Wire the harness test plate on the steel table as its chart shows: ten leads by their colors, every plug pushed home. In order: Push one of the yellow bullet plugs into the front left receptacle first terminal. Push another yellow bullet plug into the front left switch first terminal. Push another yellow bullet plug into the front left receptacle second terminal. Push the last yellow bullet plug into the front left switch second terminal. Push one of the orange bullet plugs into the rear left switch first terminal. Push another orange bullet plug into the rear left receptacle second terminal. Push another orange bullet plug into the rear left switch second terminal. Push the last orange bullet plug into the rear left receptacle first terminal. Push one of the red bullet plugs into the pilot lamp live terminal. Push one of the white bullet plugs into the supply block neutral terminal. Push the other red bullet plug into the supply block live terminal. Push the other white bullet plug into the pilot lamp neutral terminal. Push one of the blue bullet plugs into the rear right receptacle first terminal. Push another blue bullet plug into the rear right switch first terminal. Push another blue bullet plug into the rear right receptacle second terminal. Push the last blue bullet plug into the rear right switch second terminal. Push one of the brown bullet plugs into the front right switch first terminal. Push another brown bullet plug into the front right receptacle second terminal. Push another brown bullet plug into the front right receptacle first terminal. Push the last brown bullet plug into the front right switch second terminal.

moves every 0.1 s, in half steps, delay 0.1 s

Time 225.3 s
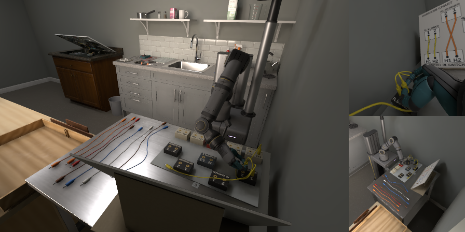C529 R569618365586547481478500402002t514528591i516548593m506538553e568541439

hold
hold
hold
R497504502502500506500
R494510505503500510500
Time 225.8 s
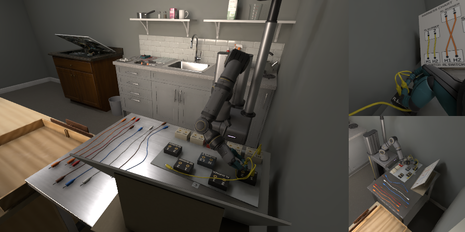C529 R568618365586548481478500402002t514528591i516548593m506538553e568541439

R494512505
R495512504
R497512500
R499510498
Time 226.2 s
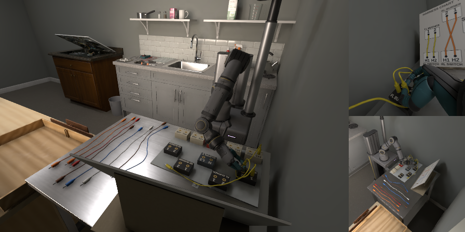C529 R568620365584551482478500402002t514528591i516548593m506538553e568541439

hold
R499502498
hold
hold
